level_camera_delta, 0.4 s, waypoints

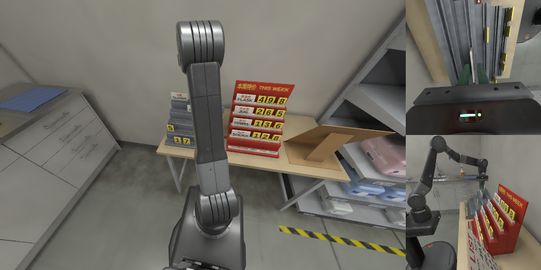R -19 444 709, 0 100 -1, -17 -1 -98, 18. Base. Camera 702, 0 73 68, 100 0 0

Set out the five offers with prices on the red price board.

R473523510500500501500 B500500500
